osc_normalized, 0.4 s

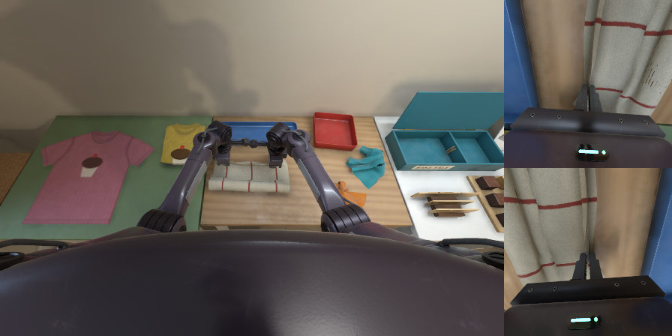R 528 -90 16, 0 0 -100, 100 -1 0, 6. L 537 109 17, 0 0 -100, -100 1 0, 2. Base. Head 0 62. Camera 121 0 755, 47 0 -88, 0 -100 0

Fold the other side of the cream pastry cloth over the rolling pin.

[-0.002, 0.004, 0.096, 0.000, 0.000, 0.000, 0.92, -0.004, -0.002, 0.094, 0.000, 0.000, 0.000, 0.92, 0.000, 0.000, 0.000, 0.000, 0.000]
